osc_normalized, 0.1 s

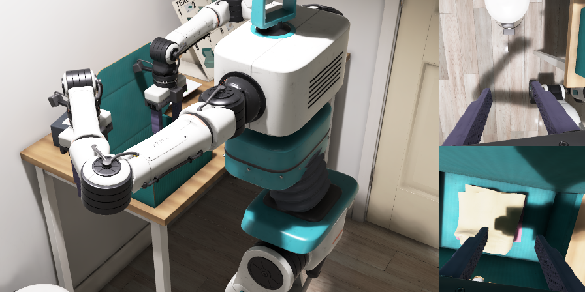R 386 -3 105, 1 1 -100, 0 -100 -1, 74. L 321 362 198, 0 1 -100, 11 -99 -1, 64. Base. Camera -549 1179 1106, 45 -69 -57, -84 -54 0

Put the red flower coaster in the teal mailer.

[0.001, 0.002, 0.026, 0.000, 0.000, 0.000, -0.20, 0.000, 0.000, 0.000, 0.000, 0.000, 0.000, 0.00, 0.000, 0.000, 0.000]
